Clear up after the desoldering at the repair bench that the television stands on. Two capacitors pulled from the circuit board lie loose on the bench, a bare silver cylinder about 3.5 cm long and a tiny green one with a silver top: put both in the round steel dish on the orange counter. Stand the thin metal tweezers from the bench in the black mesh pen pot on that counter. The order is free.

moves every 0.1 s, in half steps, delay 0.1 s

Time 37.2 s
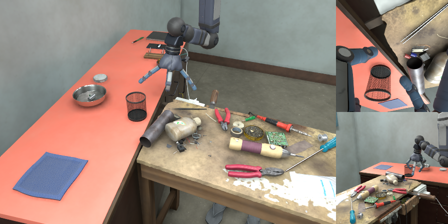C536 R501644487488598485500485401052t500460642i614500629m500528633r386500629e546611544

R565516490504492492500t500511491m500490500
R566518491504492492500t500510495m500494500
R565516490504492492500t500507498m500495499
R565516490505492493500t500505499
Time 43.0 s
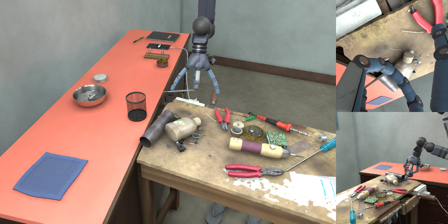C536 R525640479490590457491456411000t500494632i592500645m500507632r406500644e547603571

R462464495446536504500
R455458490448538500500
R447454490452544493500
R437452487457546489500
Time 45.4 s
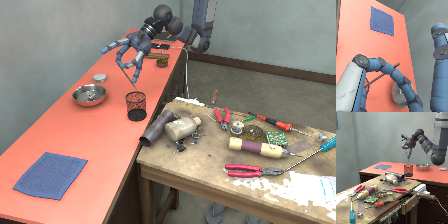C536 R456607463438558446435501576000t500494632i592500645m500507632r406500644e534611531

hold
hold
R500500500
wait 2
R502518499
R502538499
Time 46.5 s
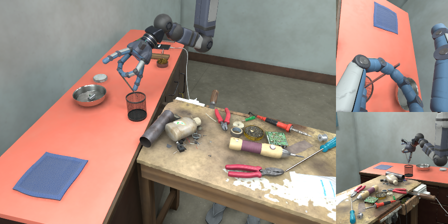C536 R456618462439558446434500575000t500494632i592500645m500507632r406500644e540612536

R500550500
R500546500
R501540502
R500532500
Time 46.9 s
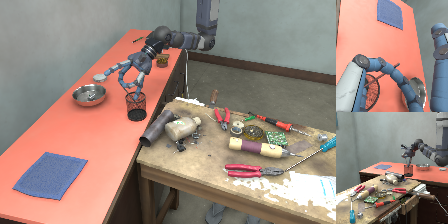C536 R456629462439559447434500575000t500494632i592500645m500507632r406500644e542612538

R500520500
hold
hold
hold
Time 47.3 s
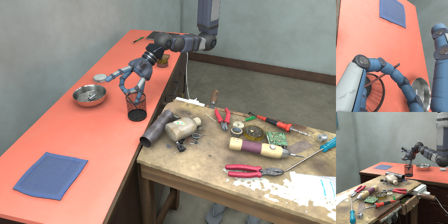C536 R456633462439559447434500575000t500494632i592500645m500507632r406500644e543612539

hold
R497500497t500507495m500490493r501500500
R496500495t500502498m500496498
R493498495t500499500m500501500r499500500
R495496497r499500500
R497492497t500497500i507500497m500503500r494500497
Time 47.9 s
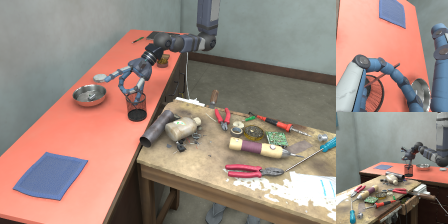C536 R455632461439559447434500575000t500493633i592500645m500507633r406500644e542612537

R497486497t500497500m500503500
R499470498t500495500i510500494m500505500r490500494
R499452498500500503500t500493500m500507500r489500493
R500432500498500504500t500491500i512500491m500510500r490500493
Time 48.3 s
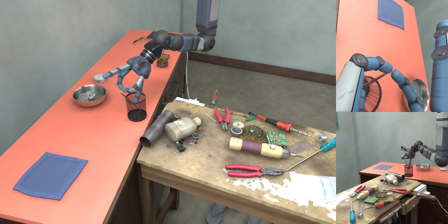C536 R454627461439559447434500575006t500488633i600500641m500511632r398500639e540612536

R503418503495500504500t500490500i513500490m500511500r490500492
R506412508495500504500t500489500m500512500r493500494
R513412512495500504500t500491500i507500494m500510500r496500497
R520418515497500505500r496500496
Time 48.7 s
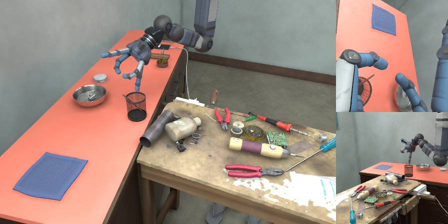C536 R455610462437555445434500575031t500476633i610500633m500523632r389500632e537612533

R521426519r497500497
R516450516503500497500i504500496
R508474506508500491500
R501492502508500491500
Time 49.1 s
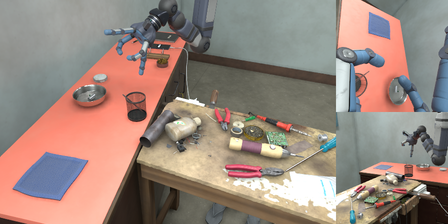C536 R459597465437555445434500575040t500472633i612500632m500528632r386500629e531611529

R500498500i503500498
hold
Ri503500497
hold
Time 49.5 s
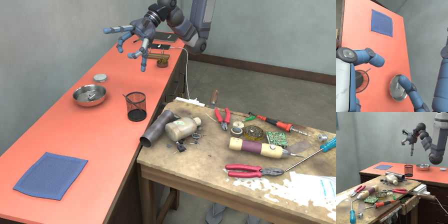C536 R460596465439559447434499575040t500472633i613500630m500528632r385500629e530611527

hold
hold
hold
hold
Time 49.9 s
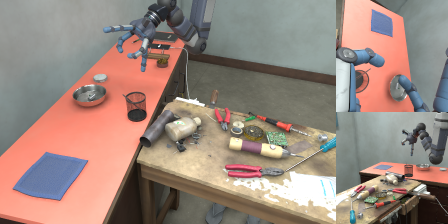C536 R459596465439559447434499575040t500472633i615500629m500528632r385500629e530611527

hold
hold
hold
hold
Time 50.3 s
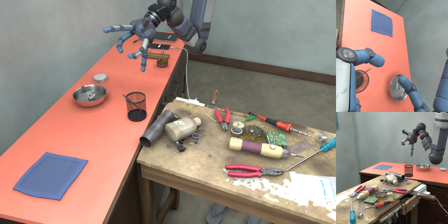C536 R459596465439559447434499575040t500472633i615500629m500528632r385500629e530611527

done
